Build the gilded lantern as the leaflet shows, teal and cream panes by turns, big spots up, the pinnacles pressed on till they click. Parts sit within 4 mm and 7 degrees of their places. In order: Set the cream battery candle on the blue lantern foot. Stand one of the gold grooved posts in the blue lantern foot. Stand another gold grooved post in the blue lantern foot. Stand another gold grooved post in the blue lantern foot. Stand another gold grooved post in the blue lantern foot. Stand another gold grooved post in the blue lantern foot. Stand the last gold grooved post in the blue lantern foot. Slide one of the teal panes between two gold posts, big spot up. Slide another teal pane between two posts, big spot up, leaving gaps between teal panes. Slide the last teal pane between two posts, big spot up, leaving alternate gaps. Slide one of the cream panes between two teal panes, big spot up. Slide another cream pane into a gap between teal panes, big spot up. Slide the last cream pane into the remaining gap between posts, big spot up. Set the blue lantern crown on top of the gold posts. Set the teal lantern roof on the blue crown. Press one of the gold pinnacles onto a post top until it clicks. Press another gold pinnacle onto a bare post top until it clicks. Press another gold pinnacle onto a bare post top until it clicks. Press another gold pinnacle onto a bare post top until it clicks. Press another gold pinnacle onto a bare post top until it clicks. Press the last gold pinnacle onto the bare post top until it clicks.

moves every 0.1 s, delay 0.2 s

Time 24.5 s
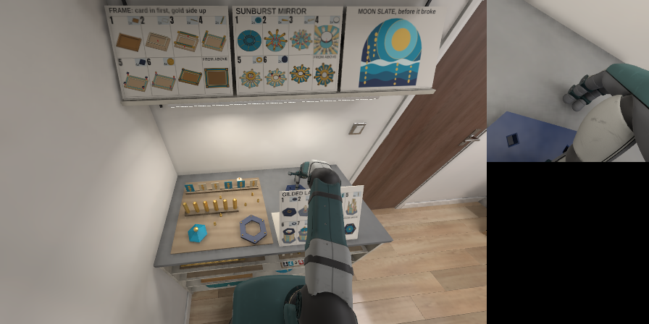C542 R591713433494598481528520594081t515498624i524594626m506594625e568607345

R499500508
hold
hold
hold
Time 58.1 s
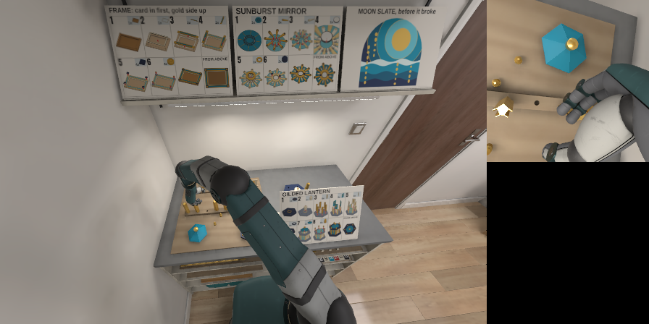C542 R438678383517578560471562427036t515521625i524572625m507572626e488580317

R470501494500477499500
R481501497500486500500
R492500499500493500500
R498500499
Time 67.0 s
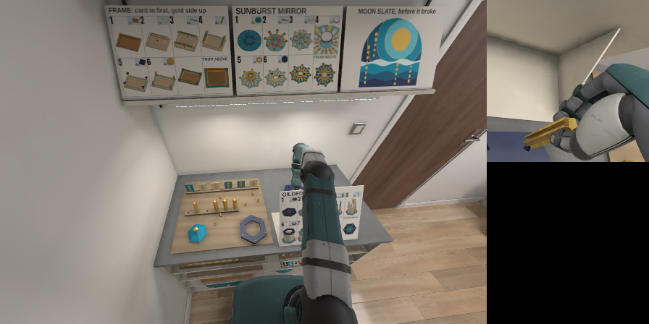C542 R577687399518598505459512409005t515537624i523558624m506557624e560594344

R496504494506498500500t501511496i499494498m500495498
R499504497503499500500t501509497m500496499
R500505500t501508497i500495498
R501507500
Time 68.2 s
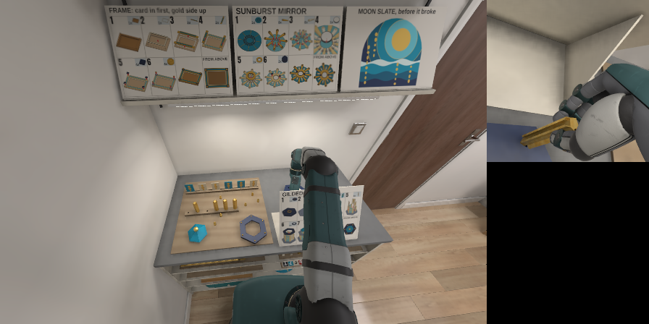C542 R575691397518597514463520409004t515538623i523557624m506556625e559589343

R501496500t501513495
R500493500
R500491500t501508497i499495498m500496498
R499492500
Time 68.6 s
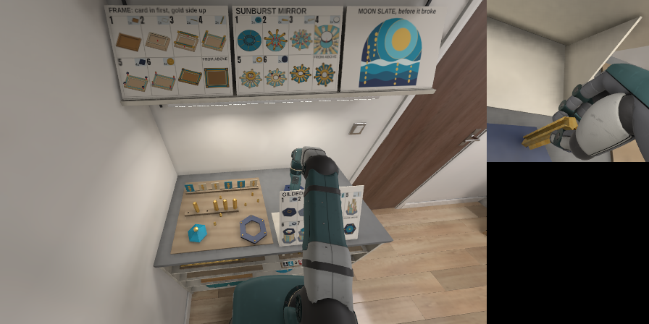C542 R575690397518597514462520410004t515538623i524558625m506556625e559588342

hold
hold
hold
hold
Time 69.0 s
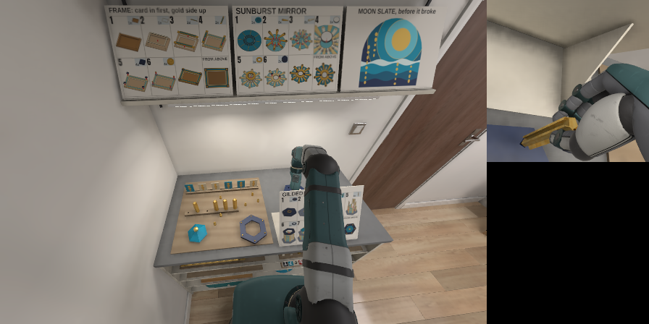C542 R575688397518597514463520409005t515537623i524557624m506556625e559586342

hold
R500500499
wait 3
R498503499
R497506499
R498508500
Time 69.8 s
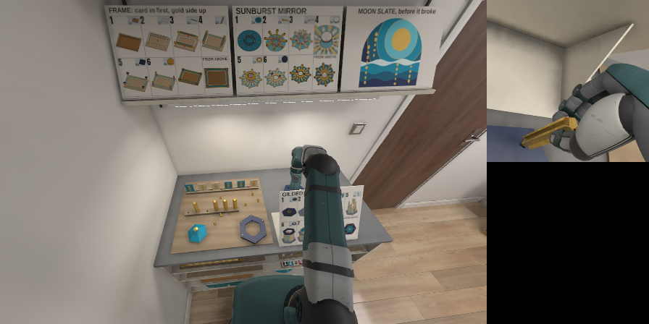C542 R575689397518597514463520409005t515537623i524557624m506556625e558586342

R500507500
R500506500
R500505500
hold
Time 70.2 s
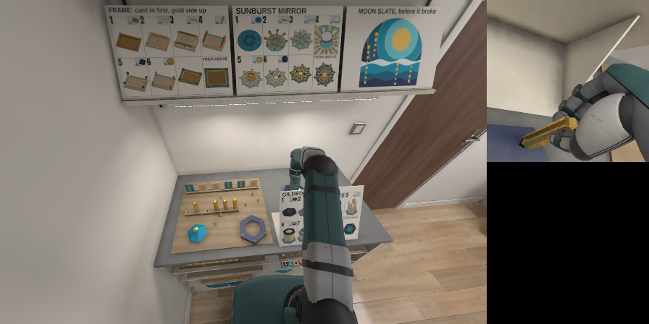C542 R574692396518597514463520409005t515537623i524557624m506556625e558588343

R501501500
hold
hold
R504500502
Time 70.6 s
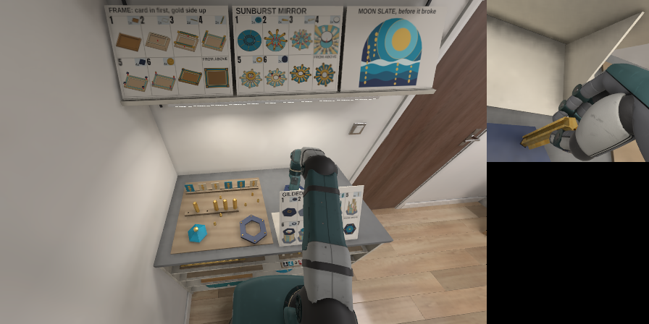C542 R575692397518597514463520409005t515537623i524557624m506556625e558589343

R508499505t501507498i499496499
R511500506501500501500m500497499
R510501506t500506498i499497499
R508502505
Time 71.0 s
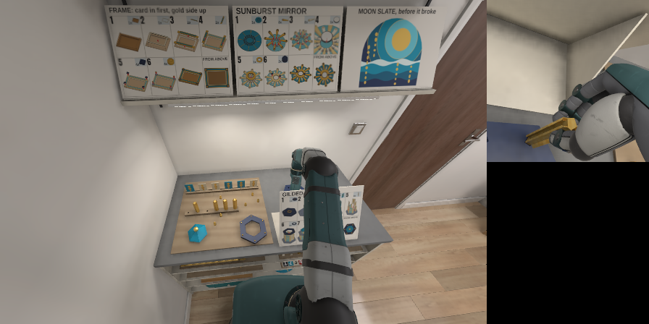C542 R577692398517597515462520410006t516537624i524557625m506556624e560590343

R506504503
R503506502
R501506501500500500500t500506498i500498499m500498499
R499504501t500502500i500499500m500499500
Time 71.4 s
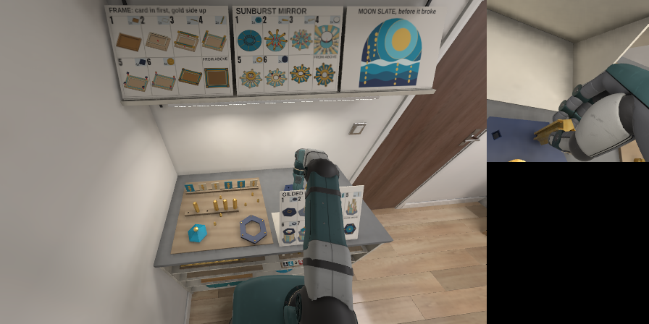C542 R580694399516598515462520410007t516535624i523557624m506557625e562593344

Rt500499500i500501500m500501500
Rt500497500i500503500m500503500
Rt500495500i500505500m500505500
Rt500490500i500511500m500511500
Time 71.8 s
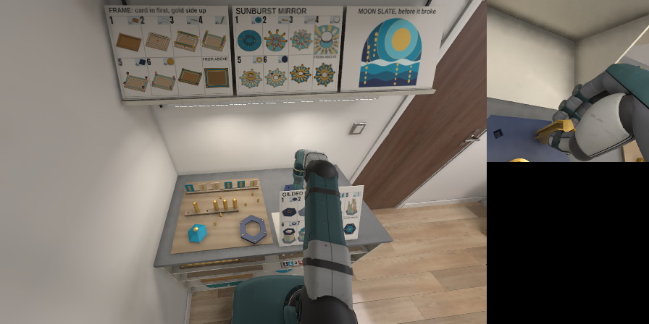C542 R580695400516598515462520410010t516534624i524559625m506558625e562594344

Rt499492500i500508501
Ri500506501
hold
hold
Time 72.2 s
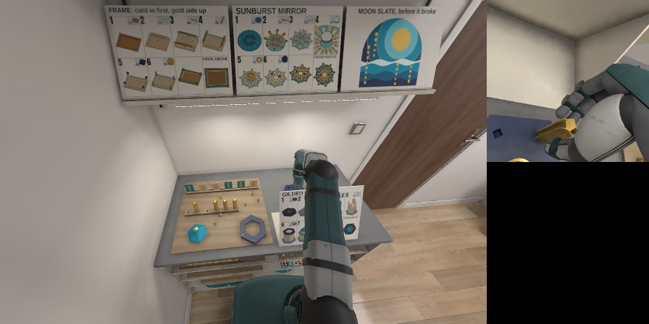C542 R580695400516598515462520410028t515525624i524568625m506569625e562594344

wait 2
R500497500
R500492500
R498485499500499500500
R493481499t500497500i500504500m500503500
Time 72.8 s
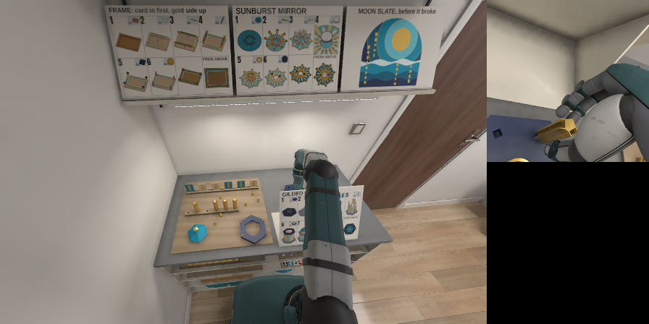C542 R580693400516598515462520410029t515525624i524569625m506569625e562593344

R481480497500498499500
R468482495500496499500t500497500i500503500
R452487493500494498500
R442492492499493497500
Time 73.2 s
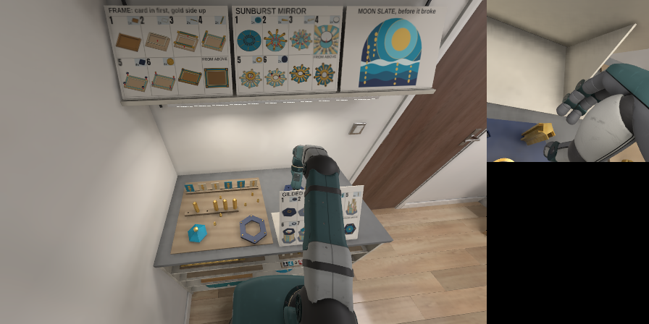C542 R572686398517597516465521408035t515522624i524572626m506572625e557585342

R437495490499492497500
R436496490500491497500
R436496490500491497500
R436496490500491497500
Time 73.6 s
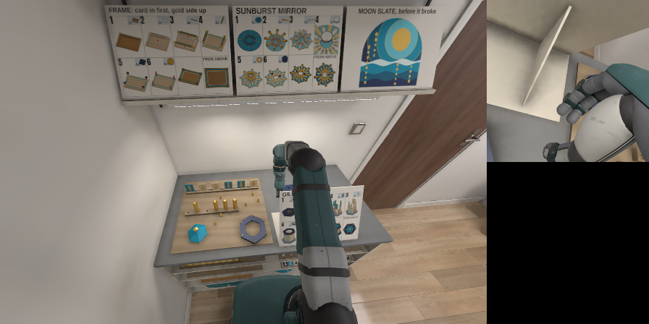C542 R546683395519597517477522405036t515522624i524572626m506572625e541578339

R437496490500491497500
R437496490500491498500
R437496491500491498500
R437497491501491498500
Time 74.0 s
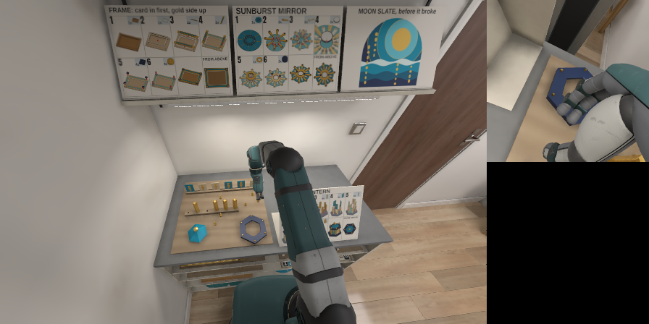C542 R518681391521596520490523403036t515522624i524572626m506572625e525576336

R437497491501491498500
R438496491501492498500
R444497492501493498500
R453498494501494498500
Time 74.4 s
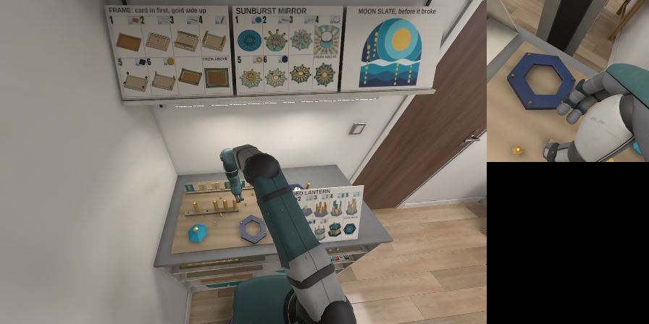C542 R490679387522595524504524403036t515522624i524572626m506572625e509580333

R468499496501496499500
R481499498
R492499499500499500500
hold
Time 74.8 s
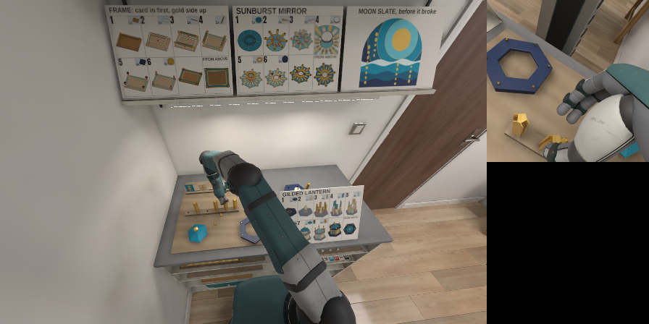C542 R475679385522594527510525404036t515522624i524572626m506572625e501586330

hold
R501500501
R501501501
R501505501
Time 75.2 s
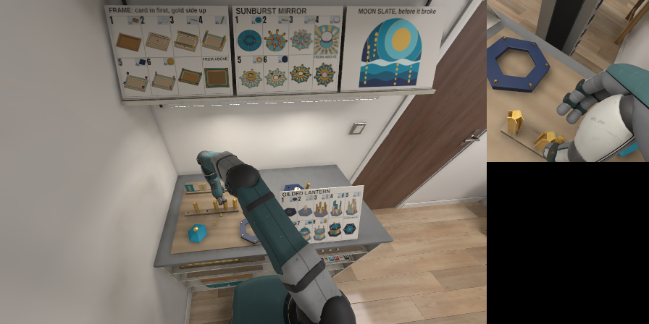C542 R474679385522594526510525404036t515522624i524572626m506572625e500586330

R501510501500499501500
R501517501
R501524501
R500526501
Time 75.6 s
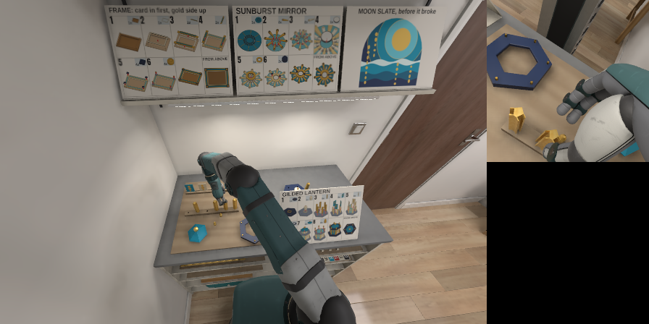C542 R475683385521594526511525404036t515522624i524572626m506572625e500588331

R500524500t500506500i500494500m500495500
R500517499t500502500i500499500m500499500
R500510500t501508499i500496499m500497499
R500505500t500504500i500494500m500496500
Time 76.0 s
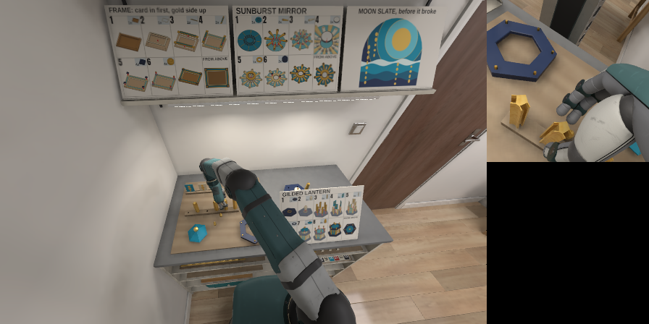C542 R475693385521594526511525404030t515525624i524569626m506569625e499594333

Ri500495500
Rt500502501i500496501
Rt500503500i500495500m500496500
Rt500504500i500494500m500496500
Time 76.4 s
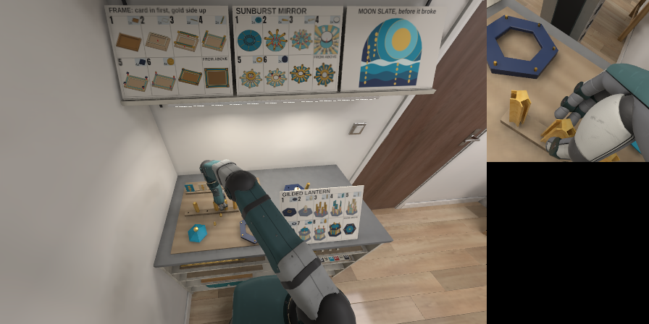C542 R475694385521594527511525404022t515529624i524564626m506566625e499595333

Rt500504500m500496500
Rt500504500m500496500
Rt500503499i500497499m500499500
Rt500508497i499495498m500496498
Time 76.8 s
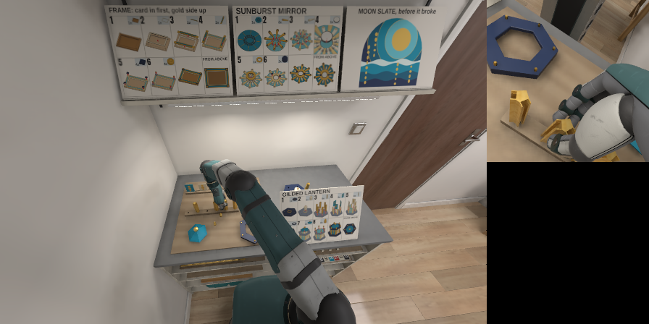C542 R475694385521594527511525404012t515533624i524559626m506561625e499595333

Rt500502500i500499500m500499500
Rt501508498i499496499m500496499
Rt502514496i499493498m499493498
Rt502515495i499492497m499492497
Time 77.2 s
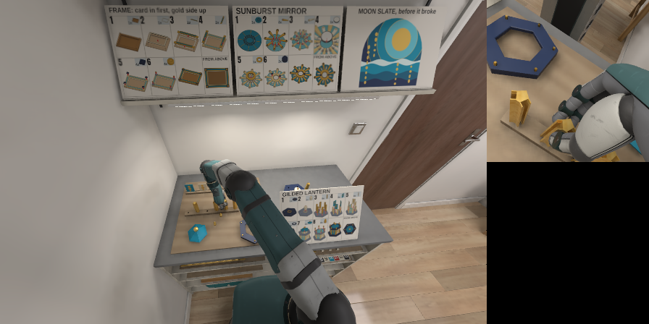C542 R475694385521594527511525404009t515535624i524557625m506560625e499595333

Rt501513496
R500499500t501509497i499495498m500495498
R499497500t501507498i499496499m501496498
R499494499t501505499i499497500m501497499
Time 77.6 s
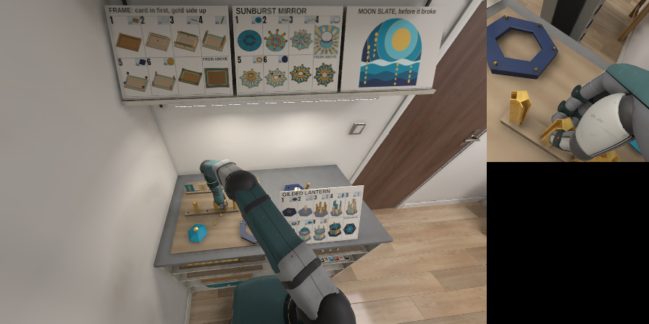C542 R475694385521594526511525404006t515537624i524556625m506559625e499595333

R498492497t500504499i499498499
R497492496t500502499i499498499m500498499
R496494495500500499500t500502499i499499499
R495496494t501503499i499498499
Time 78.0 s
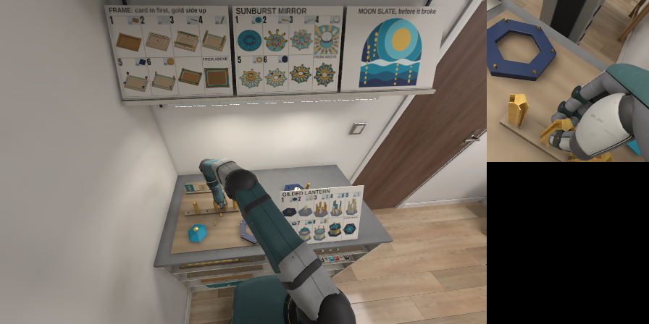C542 R474691384521594527511525404008t515536624i524557625m507560625e499593332

R494498493500500499500t501509497i499495498m500496498
R494499493500500499500t502514496i499493498m499494498
R495499493500500499500t501511496i499494498m500495498
R496498494500500499500t501509497
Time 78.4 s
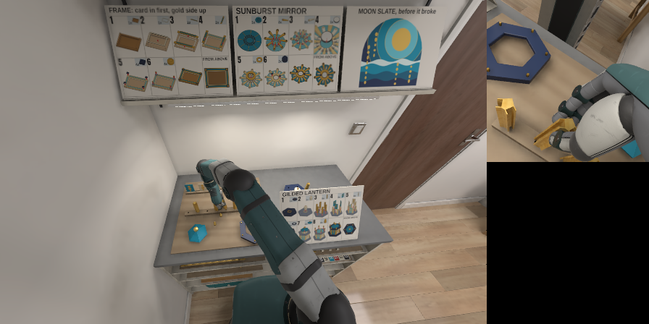C542 R472690382523594527512525404006t515537623i524557625m506558624e497592331

R497495496
R499491498
R500485500
R501479500500501500500
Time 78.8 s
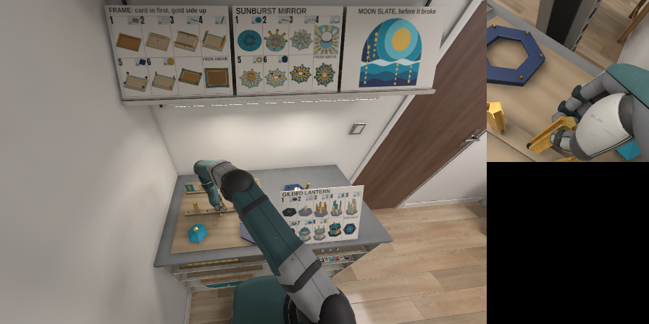C542 R470688380524593527512525404005t515538623i524557625m507558624e496590330

R503479500501504499500
R507481501502507498500
R513474502503513496500
R519463504505520493500
